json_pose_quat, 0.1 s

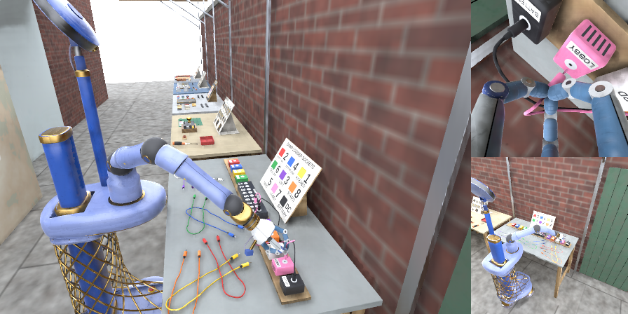R 657 -461 936, 70 -29 -66, 11 95 -31, 0, tips 0 -9 134, 5 3 130, -7 6 134. Base. Camera 344 -1199 1618, 17 91 -38, 98 -19 -2
{"arm": {"position": [0.657, -0.461, 0.936], "rotation": [0.380, -0.010, 0.910, -0.164], "gripper": 0.000, "thumb": [0.000, -0.009, 0.134], "index": [0.005, 0.003, 0.130], "middle": [-0.007, 0.006, 0.134]}, "base": [0.000, 0.000, 0.000]}

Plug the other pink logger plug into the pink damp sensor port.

{"arm": {"position": [0.657, -0.461, 0.940], "thumb": [0.000, 0.002, 0.125], "index": [-0.003, -0.002, 0.124], "middle": [0.007, -0.004, 0.122]}}
